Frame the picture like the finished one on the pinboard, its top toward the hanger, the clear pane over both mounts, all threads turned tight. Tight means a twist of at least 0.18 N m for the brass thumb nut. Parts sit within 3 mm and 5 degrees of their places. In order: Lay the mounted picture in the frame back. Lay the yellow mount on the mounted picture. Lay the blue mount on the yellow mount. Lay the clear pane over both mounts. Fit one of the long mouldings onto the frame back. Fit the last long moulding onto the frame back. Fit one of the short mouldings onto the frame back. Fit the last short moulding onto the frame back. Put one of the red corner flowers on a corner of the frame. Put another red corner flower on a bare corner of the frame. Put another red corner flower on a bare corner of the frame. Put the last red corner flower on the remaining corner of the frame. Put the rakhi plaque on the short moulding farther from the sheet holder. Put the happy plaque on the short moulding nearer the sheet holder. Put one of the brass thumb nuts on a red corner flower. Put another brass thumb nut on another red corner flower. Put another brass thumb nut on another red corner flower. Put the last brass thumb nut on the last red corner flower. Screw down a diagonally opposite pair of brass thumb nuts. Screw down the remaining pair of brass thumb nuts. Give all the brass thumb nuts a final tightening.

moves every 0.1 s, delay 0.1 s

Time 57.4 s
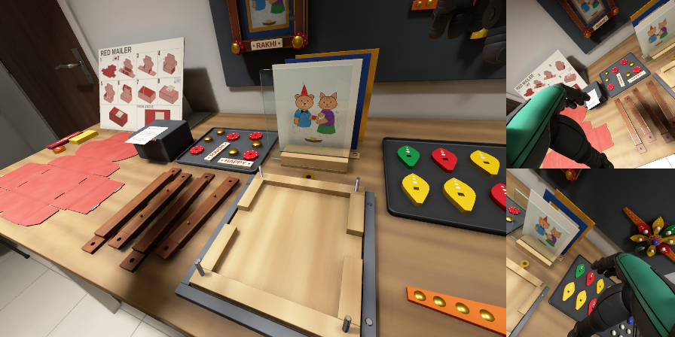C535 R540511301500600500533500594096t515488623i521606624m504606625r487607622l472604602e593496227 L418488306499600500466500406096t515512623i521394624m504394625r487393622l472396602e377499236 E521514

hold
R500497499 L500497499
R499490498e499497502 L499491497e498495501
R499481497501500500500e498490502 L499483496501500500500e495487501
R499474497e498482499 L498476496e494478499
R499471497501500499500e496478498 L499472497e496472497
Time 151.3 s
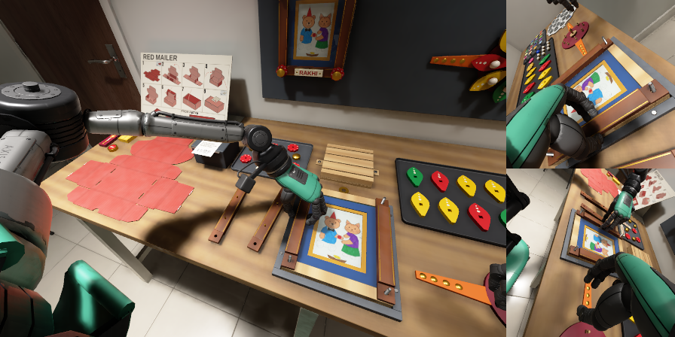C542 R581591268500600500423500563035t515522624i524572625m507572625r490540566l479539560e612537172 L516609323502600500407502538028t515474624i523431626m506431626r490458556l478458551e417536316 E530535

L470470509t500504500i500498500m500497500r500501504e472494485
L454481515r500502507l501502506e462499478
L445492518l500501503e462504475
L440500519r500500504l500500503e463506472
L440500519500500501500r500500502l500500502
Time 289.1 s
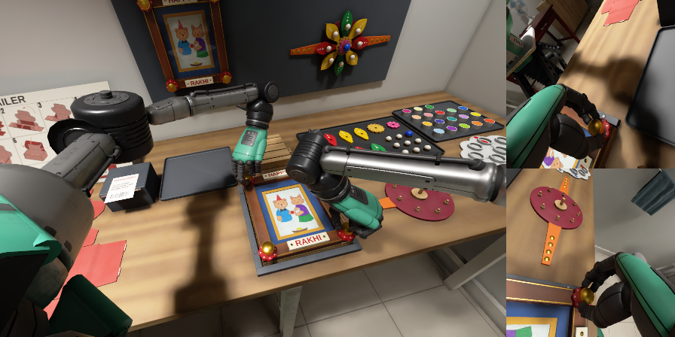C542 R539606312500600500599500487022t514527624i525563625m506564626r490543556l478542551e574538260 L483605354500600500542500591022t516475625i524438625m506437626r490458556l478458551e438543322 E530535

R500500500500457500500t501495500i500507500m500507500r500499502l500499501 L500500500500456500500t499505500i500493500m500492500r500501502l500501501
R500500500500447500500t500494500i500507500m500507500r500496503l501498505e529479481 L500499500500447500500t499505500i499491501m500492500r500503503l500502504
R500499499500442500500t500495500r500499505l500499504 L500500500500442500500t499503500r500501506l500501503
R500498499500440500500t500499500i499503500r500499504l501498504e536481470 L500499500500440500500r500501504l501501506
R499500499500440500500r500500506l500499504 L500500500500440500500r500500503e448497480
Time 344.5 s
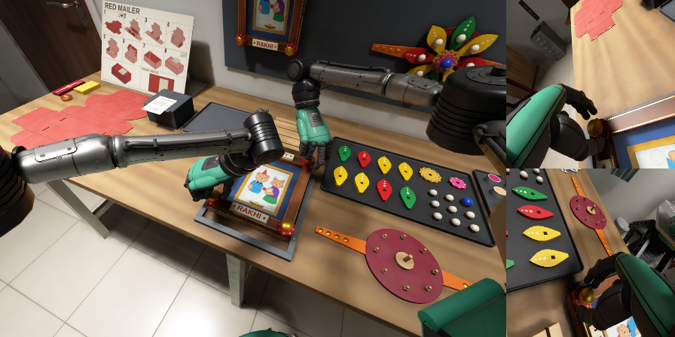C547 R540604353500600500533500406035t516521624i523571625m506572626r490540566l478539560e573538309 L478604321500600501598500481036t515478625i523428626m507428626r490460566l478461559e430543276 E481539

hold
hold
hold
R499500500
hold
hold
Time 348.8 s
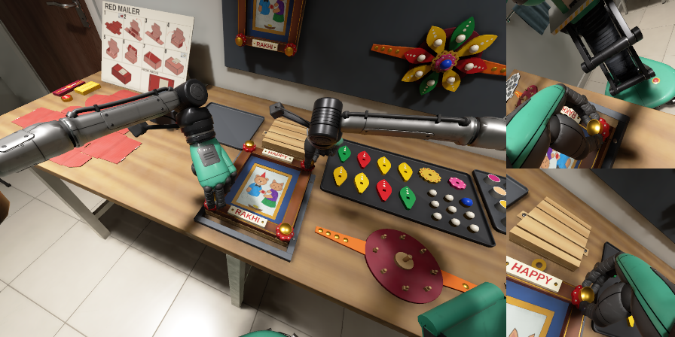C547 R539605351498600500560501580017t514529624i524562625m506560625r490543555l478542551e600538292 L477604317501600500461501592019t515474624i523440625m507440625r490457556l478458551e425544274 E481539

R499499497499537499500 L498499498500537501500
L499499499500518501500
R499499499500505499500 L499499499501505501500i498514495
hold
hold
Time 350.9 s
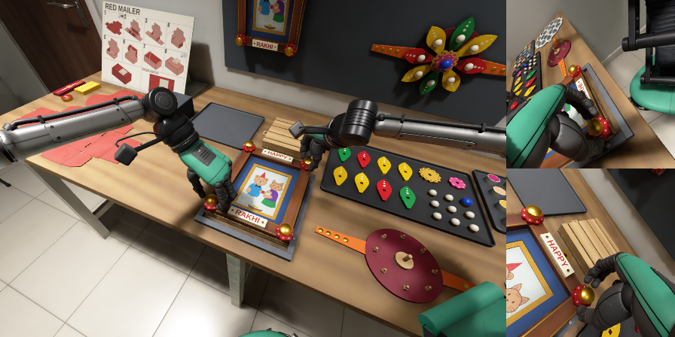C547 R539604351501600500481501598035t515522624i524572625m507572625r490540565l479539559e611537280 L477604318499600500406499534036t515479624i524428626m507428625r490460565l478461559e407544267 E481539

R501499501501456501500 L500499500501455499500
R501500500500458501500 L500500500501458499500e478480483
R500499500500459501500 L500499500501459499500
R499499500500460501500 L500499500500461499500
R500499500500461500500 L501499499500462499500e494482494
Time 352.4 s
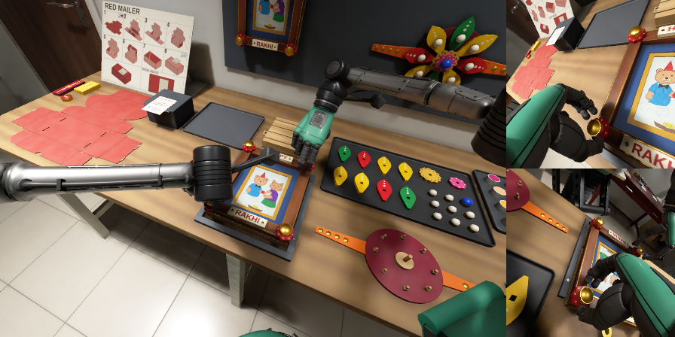C547 R539604351498600501456500410035t515522624i524572625m507572625r490540566l479539559e587538303 L477603318501600501556500417036t515479624i524428626m507428625r490460566l478461559e408542268 E481539

R500500500500446498500 L500501498498446501500e545487519
R501500500501452499500 L499499499499452501500e540475515
R501500500501466499500 L500499499499466501500e529480509
R501500500500483499500 L500498499500483501500
R500500500500495499500
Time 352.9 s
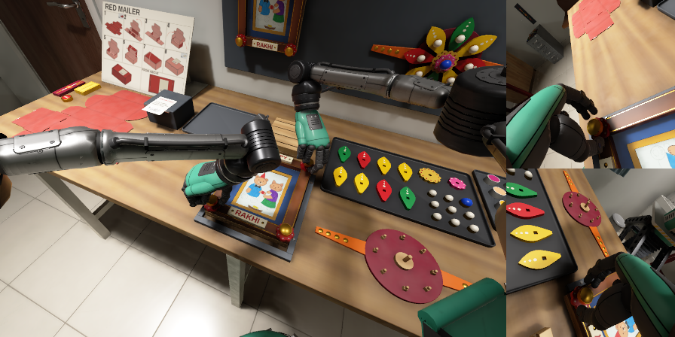C547 R539604351499600500532501405035t515522624i524572625m507572625r490540566l479539559e575537309 L477604318500600501598500480036t515479624i524428626m507428625r490460566l478461559e428538276 E481539

hold
L500500500499500500500
hold
hold
R501499500500501499500t500503500i500496500m500497500 L500500500500501500500t500497500i500504500m500503500
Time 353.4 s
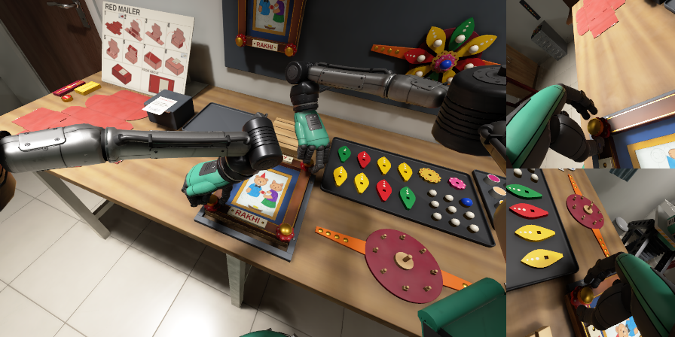C547 R539604351499600500533500406035t515522624i524572625m507572625r490540566l479539559e574537309 L477604318500600500598500481036t515479624i524428626m507428625r490460566l478461559e429537276 E481539

R501499500500503499500t500504500i500495500m500495500 L499500500500502500500t500495500i500506500m500504500
R501500500500503500500t500504500i500495500m500495500 L499500500500503500500i500506500m500504500
R500500500500503500500t500504500i500495500m500495500 L500499500500503500500t500496500i500506499m500504500
R500500500500503500500t500504500i500495500m500495500 L500499500500503500500t500496500i500506500m500504500
R500500500500503500500t500499500i500495500m500495500 L500500500500503500500t500496500i500505500m500504500
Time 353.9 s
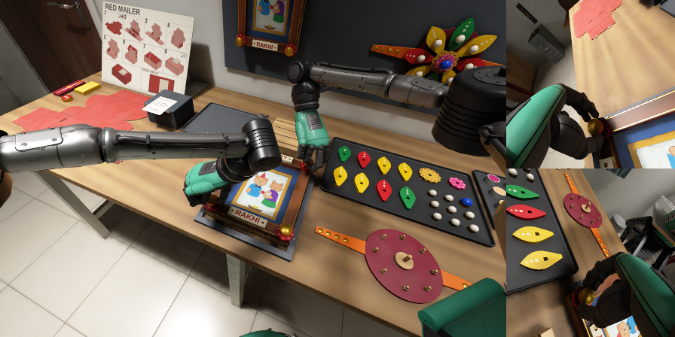C547 R539604351500600500529500404023t515526624i524564626m507565625r490540566l479539559e574537309 L477604318500600500597500477024t515473624i524436625m507434625r490460566l478461559e428537276 E481539

R500500499500503500500i500494500m500495500 L500500500500503500500t500501500i499502500m500504500
R500500499500503500500t500505499i499497499m500498499 L500500500500503500500i499499500m500504501
R500500500500503500500t501517496i499493497m499494497r500500498l500500498 L500500500500503500500m500505500
R500500501500506500500t502527491i498489495m499490494r500500497 L500500500500506499500t501493499i500504499m500502499
R500499500500518500500t503529490i498487495m499488494l501500497 L500500500500518499500t501484497i499509498m499505497r500499498l501500498
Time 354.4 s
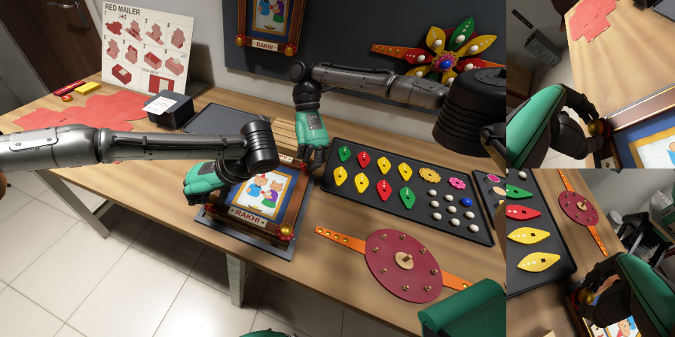C547 R539604351500600500524500403019t515528624i524561625m506562625r490540565l478539558e575538309 L477604318500600500596500472023t515475624i523436626m507438626r490460566l478461559e428536276 E481539

R500499499501532500500i497486495m500487494r500500497 L500499500501533500500t501482495i499510497m499506496r500500497e479485494
R499499499501547501500r500500497l501501498e523501490 L500499500501548500500t501481494i498510496m500508496r500500497l501499497
R498499499501557501500t502519494i498491497m500490496l501501498 L500499500500557500500t502480493i498511496r500500497
R498499499500563501500t502518495i499492498m499491497r500500497l500500498 L500499499500562500500t502478493i498512496m500509496r500500497l501499498e454483478
R499499499500564501500t502518494l500500498 L500499499500564500500t503476491i498514495m499510495r500500497l500500498e454484474
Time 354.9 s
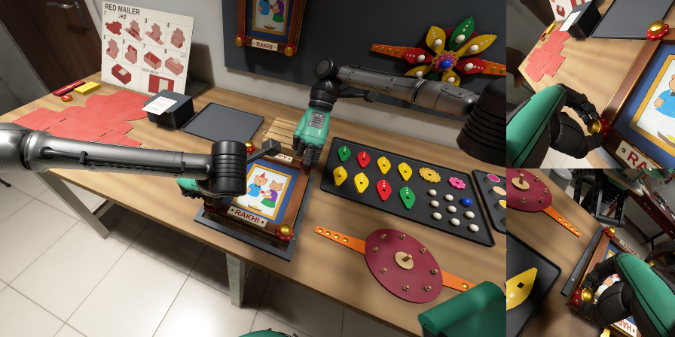C547 R539604351501600501446501416018t515529624i524560625m507562625r490540560l479540554e587539303 L477604318500600500545500411018t515471624i524438625m506439625r490460561l479460556e411528270 E481539

R499499500500564501500t501519494r500501497l500500498e547496464 L500500498500564500500t503473490i498515495m499512495r500500497l500500498e457486471
R499500500500563501500 L500500498500563499500l500500498
R499499500501556501500t502521493i498491496m499489495l500501498 L500499498500556499500i497516494r500499497l500499498e475488478
R500500500501548501500t501518494i498492497m499490496r499501498 L500500498500547499500t501475491l500499498e489482487
R500499500501541501500 L500500498500540499500
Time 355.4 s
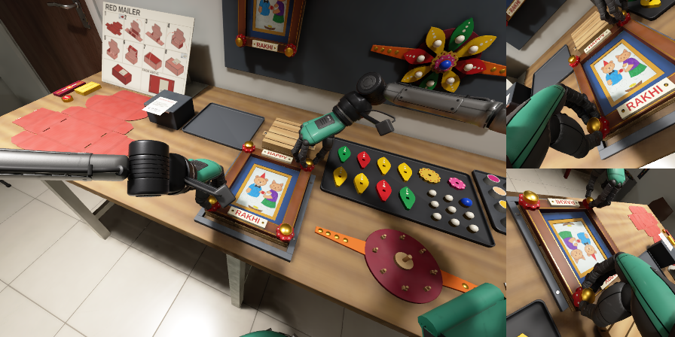C547 R539604350501600500400501493017t515529624i524560625m506563625r490541557l479541552e604538289 L477604318499600500456500410017t516470624i525438626m506438625r490459558l478459553e397524260 E481539

R500499500500535501500r499501499l500501499 L499500500500535499500
R501499500500532500500t502521493i499490496m500489495r500502499 L499500500500531500500t501476491m500513494r500499499l500499499
R501500500500532500500t503524491i498488495m500487494 L500500500500531500500e491530499
R501500500500534500500t503521493i498490496m500488495 L500500500499533500500e487553498
R501500500500536500500t503524491i498489496m500486494 L499500499498536499500r499499499
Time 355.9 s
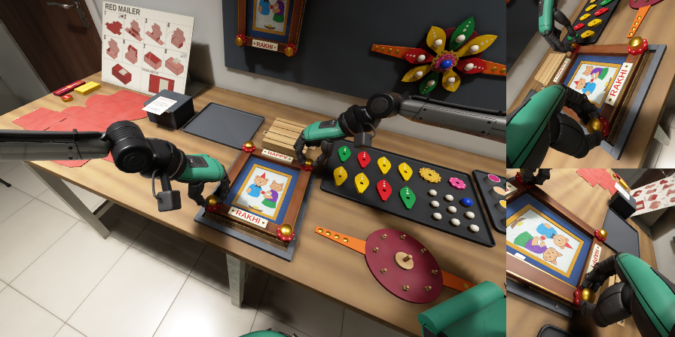C547 R538604350500600500414500550017t514530624i524560625m506563625r490543556l478542551e612537278 L477604317500600501413500451017t516470624i525438625m505438625r490458556l478458551e396522258 E481539

R501500499500538500500t503525491i498488496 L499500498499539500500
R501500499500541500500t503523492i498489496m499487494 L500499498500541500500
R501500499500544500500t503525491i497488496m498485494 L500499498500544500500
R501500500500548500500 L499500498500548500500t501479492i497515494m500511495r500499500
R501499500500552500500e486499524 L499500498500552500500t501476491i496516494m500512495e538507524
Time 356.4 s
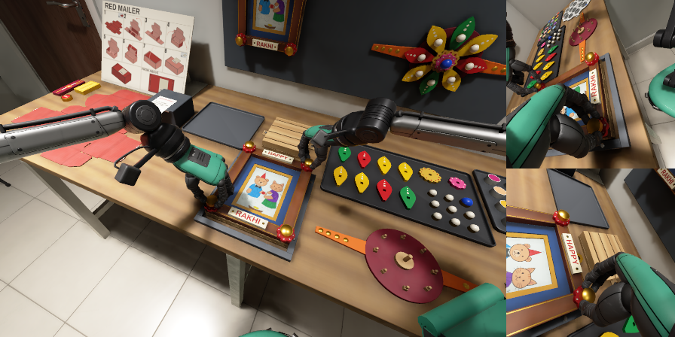C547 R538604350500600500465500594017t515530624i524560625m506563625r490543556l478542551e614537275 L477604317500600500402500518017t515470624i525438625m505438625r490457556l478458551e399541262 E481539

R502500500500557500500 L499499498500557500500m500513494
R502499500500562500500 L499499498500561501500
R501500499500564499500e461502545 L499500497500563501500t501483495i498512496m501509496e556497523
R501500498500562499500 L499499497500561501500
R501499497500555499500 L499499498500555501500t502478493i498513496m501510496
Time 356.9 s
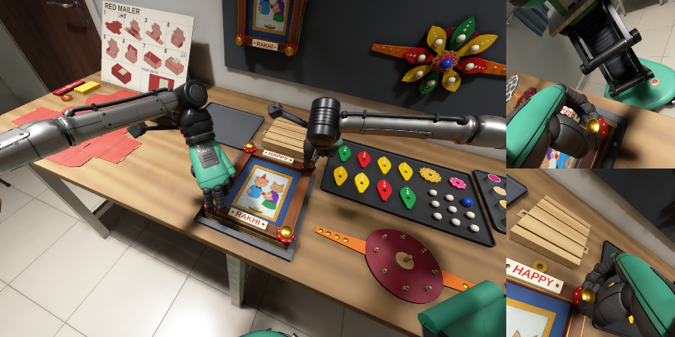C547 R539604350499600500568500573017t515529624i523560625m505562625r490543556l478542551e597538295 L477604316501600500472501596018t514471624i524439625m506438625r490457556l478458551e427542275 E481539

R500499497500544499500 L499499498500545501500t503475491i498514495
R500499497500526499500t501525491m501487494 L499499498501526501500t503473490m500511496
Rt501524491i499489496m501488494e493498505 Lt503475491i497514495m499510496
Rt501522493i499490497m500489495 Lt502480494i497511496m499508497
Rt501524491i498489496m499487494 Lt503479493
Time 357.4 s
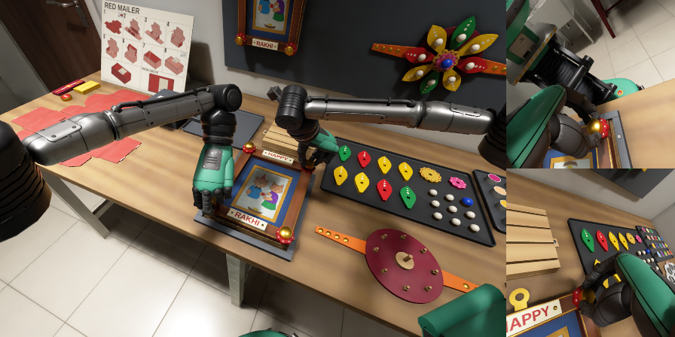C547 R539604349501600501592499539017t515529624i524560625m507563625r490543556l478542551e589539301 L477604316501600500513500599017t514471624i524439625m506438625r490457556l478458551e434542276 E481539

Rt501524492m499488495 L500499499500500500500t503479493m500509496
R501499499500500500500t500511497i499495498m500494498 L500499499500501500500t501490497i499505498m500504498
R502499498500501500500t500499500i501500500m501500500 L501499499500502500500t500501500i500499500m501500500
R503499498t500499500i501501500m500501500 Lt500501500m500499500
R502499499500498500500t500499500i500502500m500502500 L501499500500498500500t500501500i500499500m500498500
R501500499500487500500t500499500i500503500m500503500 L501499500500487500500t500501500i500498500m500497500
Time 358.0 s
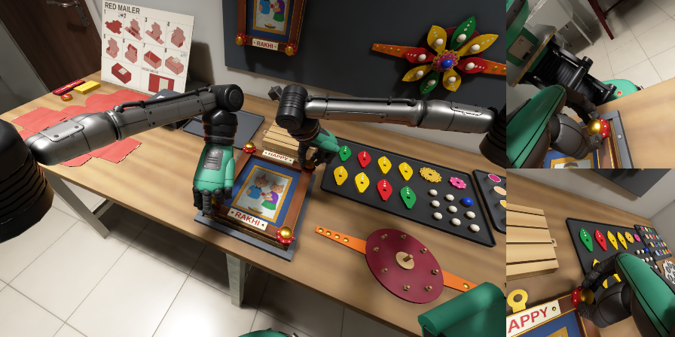C547 R539604349501600500593499538021t516526624i525561625m507563625r490543556l478542551e590539301 L477604316500600500514500599021t514473624i525437626m506437625r490457556l478458551e435542277 E481539

R501500500500472500500t499498500i500504500m500504500 L501499500500472500500t500503500i500497500m500496500
R501500500499456500500t499494500i500509500m500507500r500498504l500498504 L500499500500456500500t500507500i500490500m500492500r500502504l501502503e469505493
R500499500499444500500t499494499l500499503 L500500500500444500500t501505500i499492500r500501503l500501503
R499499500500437500500t499497500r500498507l501498506 L500500500500438500500t501502500i499495500r500502507l500501504e446504482
R499498499500435501500t500501500r500500504 L500500499500436499500r500500504l500501502
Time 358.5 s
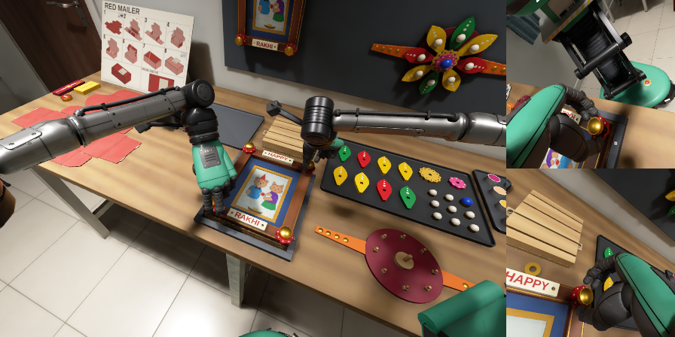C547 R539604349501600499542500591037t515520624i524571625m507572625r490541560l478540554e604537289 L477604316499600500442500582036t515479624i524428626m506428625r490459560l478459554e419545272 E481539

R499498499500438501500r500500502l500500503 L500498500500439499500r500500504l501502504e444499472
R500498499501443501500i499500500r500500502l500500502 L500499500500443499500r500500502l501501504
R500499500501448501500r500500502l500500502 L500499500500448499500m501500500r500500502
R500499501501453501500 L500499500501453499500r500500502e468487477
R500498501501456501500r500500502 L500499500501457499500r500501501
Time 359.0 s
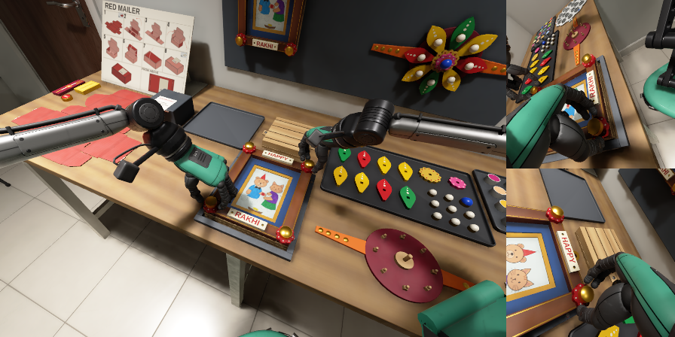C547 R539604349501600499458501591035t515522624i523571625m507572625r490541564l478540559e613537275 L477604316500600500400500508036t515478624i524428626m506428625r490459564l479461559e400544262 E481539

R500498501500459501500 L500500500500460500500r500501501
R500499501500461501500r500499501 L500500500500461500500
R499499501500461501500 L500499500500461500500
R500499500500461500500 L500499500500462499500
R500499499500462500500e488498520 L500500499500462499500e500494499
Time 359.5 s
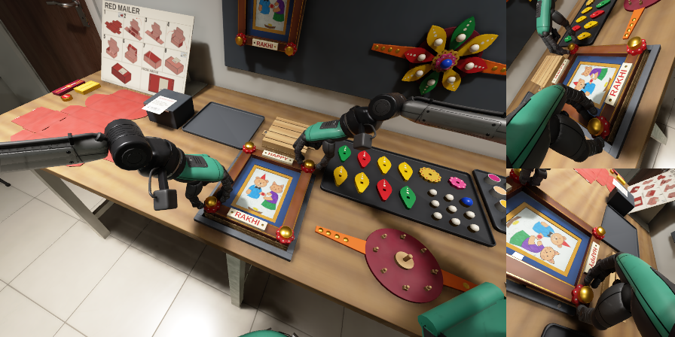C547 R539604349501600500410501543035t515522624i523571625m507572625r490540566l478540559e613537276 L477604316499600500418499443036t515478624i524428626m507428625r490460566l479461559e392533256 E481539

R499500499500459500500 L500500500500459500500
R499499500500455500500 L500499501500455500500
R499500499500450500500 L500499501500450500500
R500500500500444500500e465502537 L499500501500443500500e525512522
R500500500500439500500 L500500501500438500500
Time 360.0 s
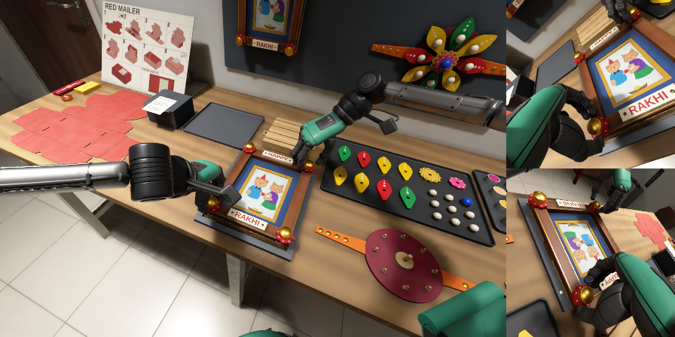C547 R539604349500600501405501468035t515522624i523571625m507572625r490540566l478540559e604537289 L477604316500600500480500402036t515478624i524428626m507428625r490460566l479461559e394535258 E481539

R500500500499436499500 L500499501501435501500e545513531
R501500499499436499500 L500500500500435501500
R501500499500436498500e458497525 L499500499499436501500e551516525
R501500499500439498500 L500500498498439501500e549502521
R500499500500445498500 L500499498499445501500e545484518
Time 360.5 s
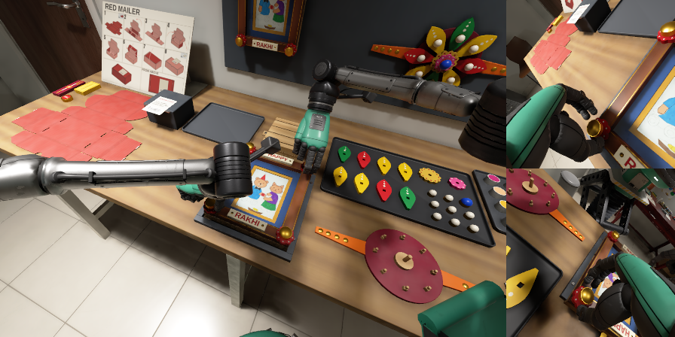C547 R539604349499600500484500401035t515522624i523571625m507572625r490540566l478540559e583538305 L477604317501600501577500436036t515478624i524428626m507428625r490460566l479461559e414543271 E481539

R501500500500457499500 L500499498499457501500e535479512
R501500500500476499500 L500499499499475501500
hold
hold
hold
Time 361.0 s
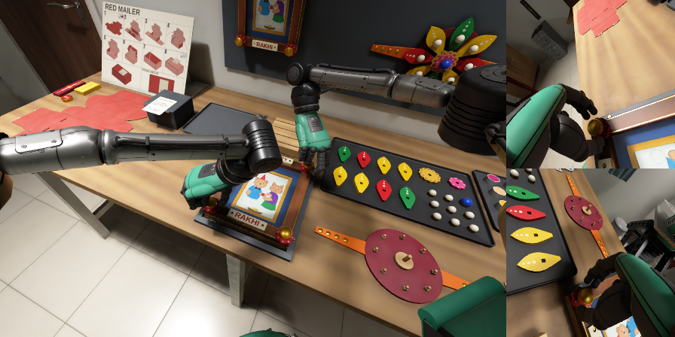C547 R539604349500600500533500405035t515522624i523571625m507572625r490540566l478540559e576536308 L477604316500600500598500481036t515478624i524428626m507428625r490460566l479461559e428537276 E481539

R500501500t500502500i500499500m500498500 L500500499500502500500t500498500i500502500m500501500
R500501500501502500500t500505500i500496500m500495500 L500500499500503500500t500495500i500506500m500505500
R500500500501503500500m500495500 L500500499500503500500
R500499500500503500500t500504500i500496500m500495500 L500500500500503500500t500496500i500506500m500505500
R500500500500503500500t500504500i500496500m500495500 L500500500500503500500t500496500i500506500m500505500
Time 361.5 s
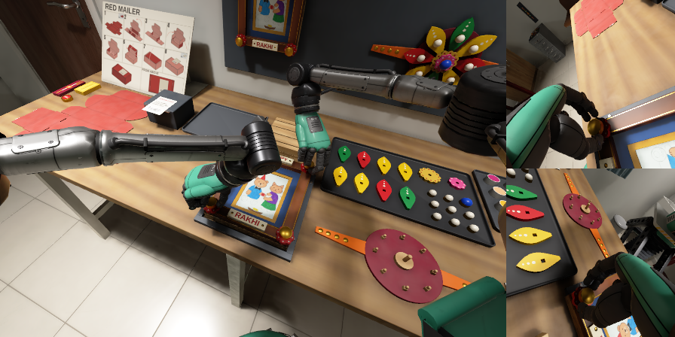C547 R539604349500600501530500404026t515526624i523567625m507567625r490540566l478540559e576537308 L477604316500600500597500477026t515474624i524434626m507433625r490460566l479461559e427537276 E481539

R500500500500503500500t500504500i500496500m500495500 L500500500500503500500t500496500i500506500m500505500
R500500499500503500500t499499500i500496500m500495500 L500500499500503500500t500501500i500506500m500505500
R500499499500503500500i500496500m500500499 L500500499500503500500t500499500i500502500m499500500
R500500500500503500500i500495500 L500500500500503499500t501488497i499506498m499504498r500500499
R500500500500506500500i500495500 L500500500500505499500t502477493i498511496m499508496r500500497l500500497
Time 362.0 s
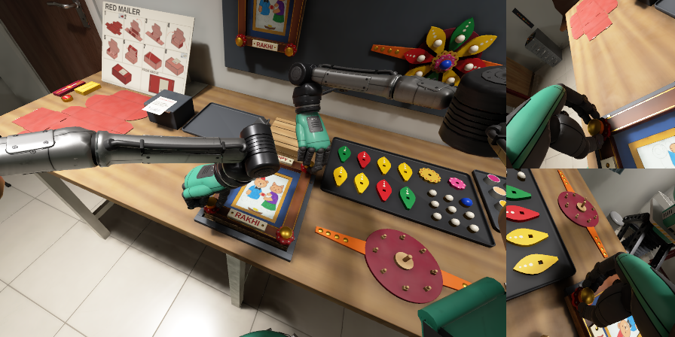C547 R539604349501600500525500403022t515526625i523562625m507564626r490540566l478540559e577537308 L477604316500600500596500473022t515474625i524438626m506437625r490460566l479461559e427537276 E481539

R500500500500518500500t500506499i500498499m499497499 L500499500500517500500t502475491i497513495m500511495l501500497e491490498
R499499500500533500500t501513497i499496498m499493498r500500498l501500498 L499499500500532500500t501481494i498511496m500508497r500500497
R499500500501548501500t502515497i499495498m499493498r500500497e523501489 L499499500501548500500t501479494i498512496m500508497r500500497l501499498
R499500500501557501500t502515496i499493498m500491497r500500497l501500497 L499499500501558500500t501479493l500500498
R499499500501563501500t501517495i498491497m500490497r500500497 L500499500501563500500t502476491i497512495m500509496r500500497l500500498e456480478
